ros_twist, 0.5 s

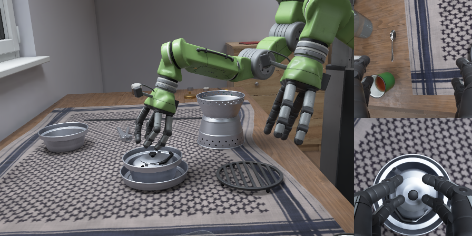R 652 -314 110, 41 -8 -91, -20 -98 0, 28, tips 18 -22 147, 18 22 147, -18 22 147, -18 -22 147. L 636 81 211, 41 -10 -90, -75 -60 -28, 126, tips 18 74 147, 18 -74 147, -18 -74 147, -18 74 147. Camera 1251 418 438, -67 -69 -27, -71 71 -4

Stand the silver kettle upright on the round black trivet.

right_twist: {linear: {x: 0.001, y: 0.001, z: -0.040}, angular: {x: 0.00, y: 0.00, z: 0.00}}
right_gripper: {position: 0.014}
right_thumb: {thumb_x: 0.000, thumb_y: 0.016, thumb_z: -0.001}
right_index: {index_x: 0.000, index_y: -0.015, index_z: 0.000}
right_middle: {middle_x: 0.000, middle_y: -0.015, middle_z: 0.000}
right_ring: {ring_x: 0.000, ring_y: 0.015, ring_z: 0.000}
left_twist: {linear: {x: 0.000, y: 0.000, z: 0.000}, angular: {x: 0.00, y: 0.00, z: 0.00}}
left_gripper: {position: 0.126}
left_thumb: {thumb_x: 0.000, thumb_y: 0.000, thumb_z: 0.000}
left_index: {index_x: 0.000, index_y: 0.000, index_z: 0.000}
left_middle: {middle_x: 0.000, middle_y: 0.000, middle_z: 0.000}
left_ring: {ring_x: 0.000, ring_y: 0.000, ring_z: 0.000}
